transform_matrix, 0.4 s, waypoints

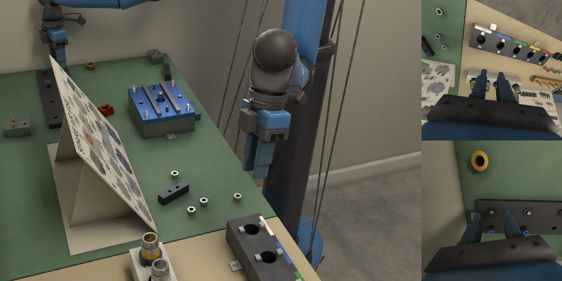R 508 -463 915, 0 0 -100, -8 100 0, 45. L 366 483 1103, 20 18 -96, -2 98 18, 24. Base. Camera 829 1117 1711, -41 -71 -58, -88 47 4
right matrix: -0.997 -0.082 -0.003 0.508 -0.082 0.997 0.001 -0.463 0.003 0.001 -1.000 0.915; gripper: 0.045
left matrix: -0.981 -0.019 0.196 0.366 0.017 0.983 0.180 0.483 -0.196 0.180 -0.964 1.103; gripper: 0.024
base: 0.000 0.000 0.000

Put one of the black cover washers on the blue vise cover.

right matrix: -0.997 -0.078 0.000 0.506 -0.078 0.997 0.000 -0.463 0.000 0.000 -1.000 0.889
left matrix: -0.980 -0.019 0.196 0.366 0.017 0.984 0.180 0.483 -0.196 0.180 -0.964 1.103
